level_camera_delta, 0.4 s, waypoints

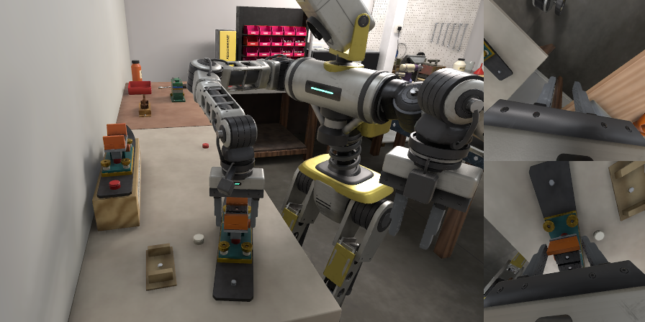R 2 426 600, 0 100 1, -100 0 1, 64. L 265 298 402, 1 100 1, 75 0 -66, 34. Base. Camera 514, 1 42 91, 100 -3 0

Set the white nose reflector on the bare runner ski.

R486449506500502500500 L500500500 B500500500
